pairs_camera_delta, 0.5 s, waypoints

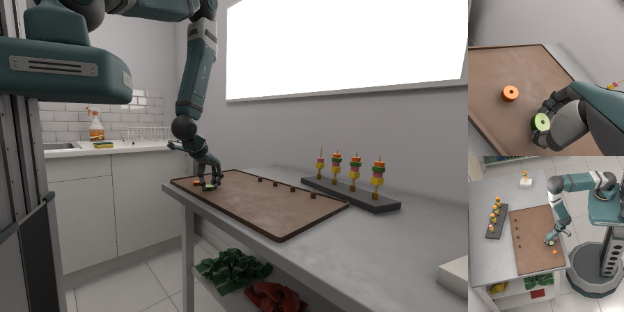R -88 106 782, -2 99 17, 67 -11 74, 29, tips 15 25 124, 24 69 125, 6 68 125. Base. Camera 257, 2 -99 -16

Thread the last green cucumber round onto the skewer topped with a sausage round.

position x=+26 y=-29 z=+2 grip=-15 thumb thumb_x=+0 thumb_y=+4 thumb_z=-1 index index_x=-1 index_y=-3 index_z=+0 middle middle_x=+0 middle_y=-3 middle_z=-1 | base forward=+0 left=+0 turn_left=+0.0
